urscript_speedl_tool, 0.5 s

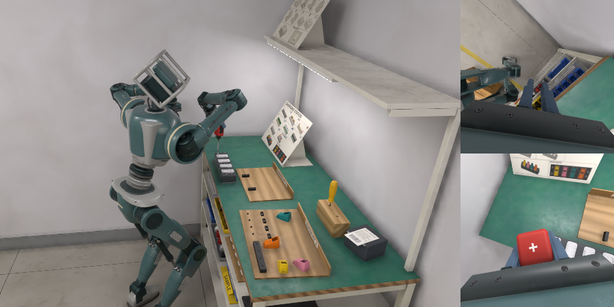R -15 773 2036, 43 82 39, 65 2 -76, 42. L -305 816 2132, 0 100 0, 78 0 62, 16. Base. Camera 997, 2 42 91, 100 -5 0

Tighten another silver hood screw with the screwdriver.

speedl(in_tool([0.001, -0.001, -0.001, 0.00, 0.01, 0.00]), a=5) # right
rq_move(181) # right
speedl(in_tool([0.000, 0.000, 0.000, 0.00, 0.00, 0.00]), a=5) # left
rq_move(218) # left
set_base([0.000, 0.000, 0.000])
